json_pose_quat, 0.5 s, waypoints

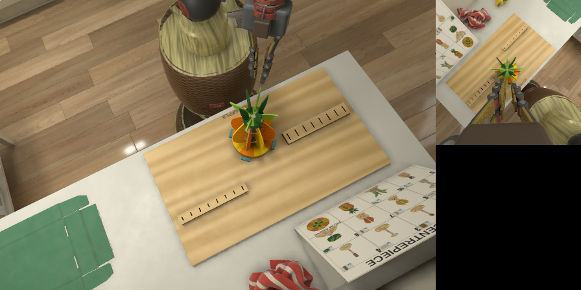R 351 123 329, 25 -11 -96, -42 -91 -1, 13. Camera 780 29 1028, -34 -4 -94, 12 99 -8
{"arm": {"position": [0.351, 0.123, 0.329], "rotation": [0.027, 0.966, -0.215, 0.138], "gripper": 0.013}}

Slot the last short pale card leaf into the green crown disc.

{"arm": {"position": [0.293, 0.103, 0.367], "rotation": [0.028, 0.967, -0.211, 0.136]}}
